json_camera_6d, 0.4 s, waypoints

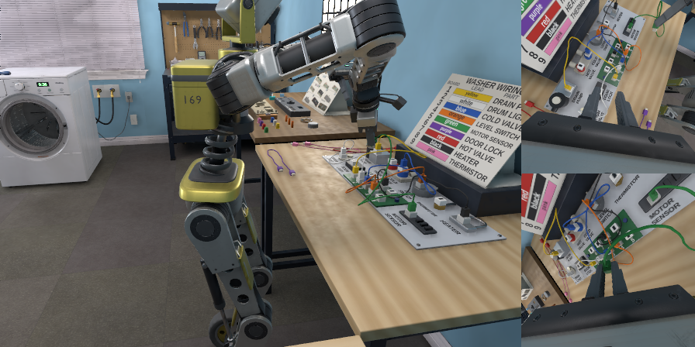R 319 -99 1041, 30 68 67, -24 73 -64, 13. L 325 -278 1293, 23 96 -18, -92 15 -37, 28. Base. Camera 515, 0 -92 -39
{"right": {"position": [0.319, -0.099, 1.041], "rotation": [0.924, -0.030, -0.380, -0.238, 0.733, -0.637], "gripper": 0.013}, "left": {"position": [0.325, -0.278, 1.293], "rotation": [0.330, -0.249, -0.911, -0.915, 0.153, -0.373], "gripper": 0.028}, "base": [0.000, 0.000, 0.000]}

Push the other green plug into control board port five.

{"right": {"position": [0.354, -0.056, 1.052], "rotation": [0.811, -0.540, -0.225, 0.104, 0.511, -0.853], "gripper": 0.000}, "left": {"position": [0.325, -0.278, 1.293], "rotation": [0.330, -0.249, -0.911, -0.915, 0.152, -0.373], "gripper": 0.028}, "base": [0.000, 0.000, 0.000]}
